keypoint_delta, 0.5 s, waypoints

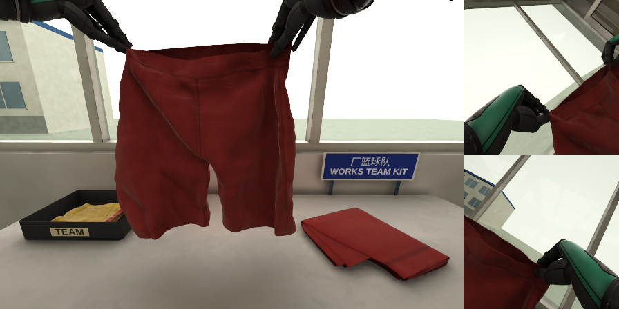R 92 -122 429, -31 62 72, -15 -78 60, 0, tips 16 42 125, 22 55 127, 5 51 127, -13 47 122, -28 49 109. L -236 -133 435, 49 58 65, -34 82 -47, 0, tips 15 -41 125, 22 -53 126, 2 -47 124, -12 -47 122, -28 -49 109. Base. Head 0 -2. Camera 1212, 0 25 97, 100 0 0

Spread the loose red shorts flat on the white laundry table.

R505506541501493508501493506t504537480i497476489m500487493r500500500l501500500 L508504538494496510495488514t504464481i496524489m502508496r500500500l500501500 B500500500 E500501
